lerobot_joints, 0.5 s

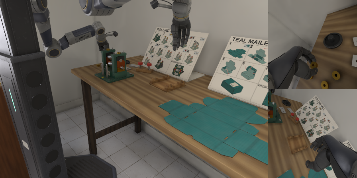R joints 106 99 -90 115 108 -50 -16, 375 -373 247, 0 0 -100, 94 35 0, 44, tips 15 17 124, 22 76 126, 4 76 126, -13 76 121, -27 78 109. L joints 37 35 -61 91 -1 -88 59, 548 224 74, 0 0 -100, -84 -55 0, 18, tips 15 -30 124, 24 -62 125, 7 -64 125, -10 -40 59, -21 -39 53. Torso joints 589. Base. Camera -405 -717 411, 74 54 -41, 59 -81 0
{"right_j1.pos": 106.2, "right_j2.pos": 99.3, "right_j3.pos": -90.0, "right_j4.pos": 114.8, "right_j5.pos": 107.8, "right_j6.pos": -50.0, "right_j7.pos": -15.9, "right_grip.pos": 45, "right_thumb_x.pos": 15.0, "right_thumb_y.pos": 17.5, "right_thumb_z.pos": 124.2, "right_index_x.pos": 21.5, "right_index_y.pos": 76.0, "right_index_z.pos": 125.7, "right_middle_x.pos": 4.1, "right_middle_y.pos": 76.1, "right_middle_z.pos": 125.7, "right_ring_x.pos": -12.7, "right_ring_y.pos": 76.3, "right_ring_z.pos": 121.2, "right_little_x.pos": -27.4, "right_little_y.pos": 78.3, "right_little_z.pos": 109.0, "left_j1.pos": 36.9, "left_j2.pos": 35.2, "left_j3.pos": -61.4, "left_j4.pos": 90.7, "left_j5.pos": -0.5, "left_j6.pos": -87.7, "left_j7.pos": 58.7, "left_grip.pos": 18, "left_thumb_x.pos": 15.3, "left_thumb_y.pos": -30.1, "left_thumb_z.pos": 124.4, "left_index_x.pos": 24.1, "left_index_y.pos": -61.9, "left_index_z.pos": 125.4, "left_middle_x.pos": 6.6, "left_middle_y.pos": -63.8, "left_middle_z.pos": 125.3, "left_ring_x.pos": -9.6, "left_ring_y.pos": -40.0, "left_ring_z.pos": 59.0, "left_little_x.pos": -21.1, "left_little_y.pos": -39.5, "left_little_z.pos": 53.5, "t1.pos": 589.5, "forward.pos": 0.0, "left.pos": 0.0, "turn_left.pos": 0.0}

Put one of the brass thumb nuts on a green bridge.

{"right_j1.pos": 106.2, "right_j2.pos": 99.3, "right_j3.pos": -89.9, "right_j4.pos": 114.8, "right_j5.pos": 107.9, "right_j6.pos": -50.0, "right_j7.pos": -15.9, "right_grip.pos": 45, "right_thumb_x.pos": 15.2, "right_thumb_y.pos": 17.3, "right_thumb_z.pos": 124.2, "right_index_x.pos": 21.5, "right_index_y.pos": 76.7, "right_index_z.pos": 125.6, "right_middle_x.pos": 4.2, "right_middle_y.pos": 76.2, "right_middle_z.pos": 125.7, "right_ring_x.pos": -12.6, "right_ring_y.pos": 76.3, "right_ring_z.pos": 121.2, "right_little_x.pos": -27.4, "right_little_y.pos": 78.4, "right_little_z.pos": 109.0, "left_j1.pos": 24.2, "left_j2.pos": 41.8, "left_j3.pos": -57.3, "left_j4.pos": 98.7, "left_j5.pos": -0.1, "left_j6.pos": -109.6, "left_j7.pos": 69.6, "left_grip.pos": 3, "left_thumb_x.pos": 16.4, "left_thumb_y.pos": -46.8, "left_thumb_z.pos": 119.4, "left_index_x.pos": 22.0, "left_index_y.pos": -53.1, "left_index_z.pos": 122.5, "left_middle_x.pos": 6.2, "left_middle_y.pos": -55.7, "left_middle_z.pos": 122.1, "left_ring_x.pos": -10.1, "left_ring_y.pos": -41.4, "left_ring_z.pos": 56.7, "left_little_x.pos": -21.1, "left_little_y.pos": -40.4, "left_little_z.pos": 52.3, "t1.pos": 589.0, "forward.pos": 0.0, "left.pos": 0.0, "turn_left.pos": 0.0}
